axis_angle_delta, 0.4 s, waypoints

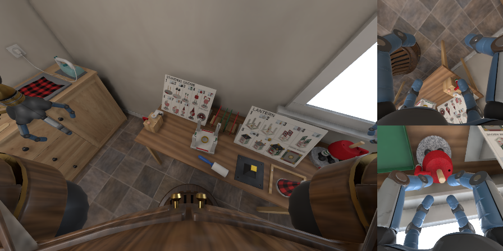R 386 -954 304, 8 13 -99, 95 30 11, 47, tips 0 -33 179, 33 0 179, 0 34 179, -34 0 179. L 440 647 343, 0 0 -100, 45 89 0, 130, tips 0 75 179, 74 0 179, 0 -74 179, -75 0 179. Base. Head 0 57. Camera 103 -1 869, 54 0 -84, 0 -100 0

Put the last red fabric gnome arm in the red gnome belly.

right position: 5.0 15.6 0.5; rotation: -0.83 0.55 0.14 3.2; gripper: 4.8; thumb: 0.0 0.0 0.0; index: 0.0 0.0 0.0; middle: 0.0 0.0 0.0; ring: 0.0 0.0 0.0
left position: 0.0 0.0 0.0; rotation: -0.96 0.21 -0.18 0.1; gripper: 13.0; thumb: 0.0 0.0 -0.1; index: 0.0 0.0 0.0; middle: 0.0 0.0 0.0; ring: -0.1 0.0 0.0
base: 0.0 0.0 0.0
